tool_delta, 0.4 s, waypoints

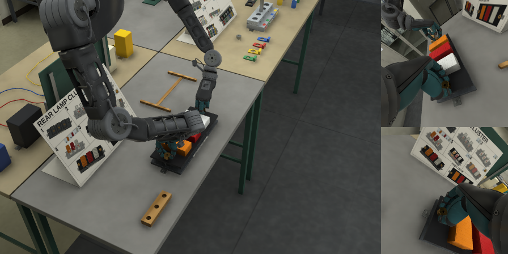R -95 1213 1188, 0 100 0, -87 0 50, 19, tips 15 28 124, 24 63 125, 6 63 124, -10 43 56. L 44 1216 1463, 1 100 -1, 32 1 95, 19, tips 16 -27 124, 24 -61 125, 5 -62 126, -10 -43 56. Base. Camera 1280, 0 67 74, 100 0 0

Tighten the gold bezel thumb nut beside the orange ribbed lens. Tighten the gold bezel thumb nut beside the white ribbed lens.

R500500500499500602485t503521494i498490497m500492497r500500500 L500500500501501606485t499479494i498509497m500512495r500500500 B500500500
